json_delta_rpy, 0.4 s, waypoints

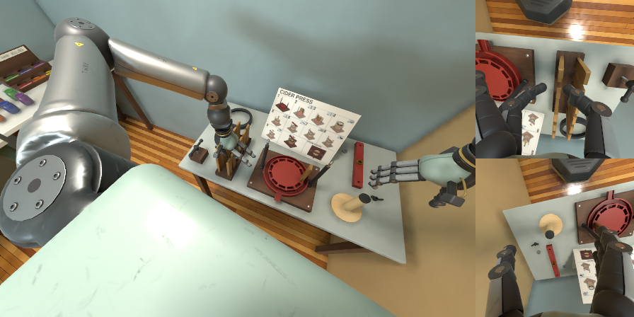R 496 -274 371, -1 0 -100, 0 100 0, 126, tips 0 -75 145, 23 74 147, 0 74 147, -23 74 147. L 423 270 211, 4 -9 -100, -13 99 -9, 26, tips 0 23 145, 23 -102 129, 0 -21 147, -23 -103 129. Base. Camera 113 37 792, 45 28 -85, 52 -85 0

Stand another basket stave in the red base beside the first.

{"right": {"position": {"x": 0.5, "y": -0.6, "z": -1.0}, "index": {"index_x": 0.0, "index_y": -0.1, "index_z": 0.0}, "middle": {"middle_x": 0.0, "middle_y": -0.1, "middle_z": 0.0}, "ring": {"ring_x": 0.0, "ring_y": -0.1, "ring_z": 0.0}}, "left": {"position": {"x": -1.8, "y": 6.7, "z": -20.8}, "rotation": {"roll": -0.1, "pitch": 1.4, "yaw": -0.1}, "thumb": {"thumb_x": 0.0, "thumb_y": 0.5, "thumb_z": -0.1}, "index": {"index_x": 0.0, "index_y": -0.6, "index_z": 0.1}, "middle": {"middle_x": 0.0, "middle_y": 0.1, "middle_z": 0.1}, "ring": {"ring_x": 0.0, "ring_y": -0.7, "ring_z": -0.3}}}
